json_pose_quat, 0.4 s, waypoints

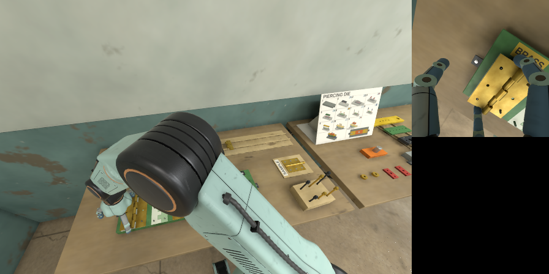R 308 486 901, 1 22 -98, 1 -98 -22, 132, tips 0 -72 150, 68 33 146, -68 31 146. Base. Head -12 46. Camera 51 194 1538, 68 -14 -72, -20 -98 0
{"arm": {"position": [0.308, 0.486, 0.901], "rotation": [0.110, -0.994, -0.007, -0.007], "gripper": 0.132, "thumb": [0.000, -0.072, 0.150], "index": [0.068, 0.033, 0.146], "middle": [-0.068, 0.031, 0.146]}, "base": [0.000, 0.000, 0.000], "head": [-0.201, 0.800]}

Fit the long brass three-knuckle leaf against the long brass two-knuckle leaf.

{"arm": {"position": [0.308, 0.488, 0.903], "gripper": 0.142, "thumb": [0.000, -0.088, 0.143], "index": [0.077, 0.045, 0.143], "middle": [-0.077, 0.046, 0.143]}, "head": [-0.200, 0.799]}
